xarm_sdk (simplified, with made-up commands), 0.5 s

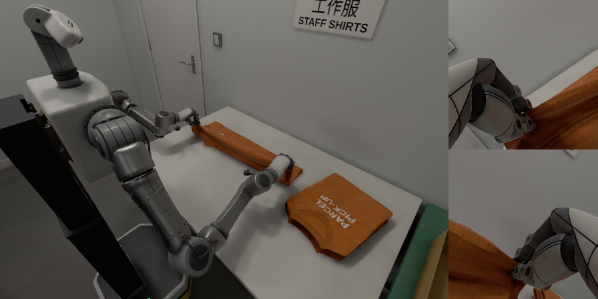R 633 -447 114, 70 0 -72, 72 0 70, 0, tips 17 41 135, 24 54 135, 7 55 137, -11 51 132. L 603 147 99, 57 0 -82, -82 0 -57, 0, tips 17 -39 135, 25 -54 136, 4 -55 136, -11 -51 132. Base. Camera -52 -774 792, 53 57 -63, 72 -70 -2
right.set_servo_cartesian([633.1, -446.6, 114.1, 135.9, -0.1, 89.9])
right.set_gripper_position(0)
right.move_thumb(16.8, 40.5, 134.9)
right.move_index(24.5, 53.8, 135.5)
right.move_middle(6.7, 54.9, 137.3)
right.move_ring(-11.0, 51.5, 131.6)
left.set_servo_cartesian([602.7, 146.5, 98.9, -145.2, 0.1, -90.0])
left.set_gripper_position(0)
left.move_thumb(16.5, -38.7, 134.7)
left.move_index(25.2, -54.2, 135.8)
left.move_middle(4.0, -55.2, 135.9)
left.move_ring(-11.2, -51.1, 131.6)
base.move(0.0, 0.0, 0.0)

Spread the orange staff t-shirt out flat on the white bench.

right.set_servo_cartesian([639.7, -446.1, 92.4, 135.8, -0.1, 89.9])
right.move_thumb(22.8, 82.3, 112.0)
right.move_index(19.5, 31.6, 124.1)
right.move_middle(5.0, 39.6, 128.5)
right.move_ring(-11.1, 51.8, 131.5)
left.set_servo_cartesian([602.7, 146.3, 91.8, -144.9, 0.4, -90.0])
left.move_thumb(22.5, -81.2, 112.8)
left.move_index(18.8, -30.4, 123.5)
left.move_middle(5.6, -41.5, 128.4)
left.move_ring(-11.2, -50.9, 131.5)
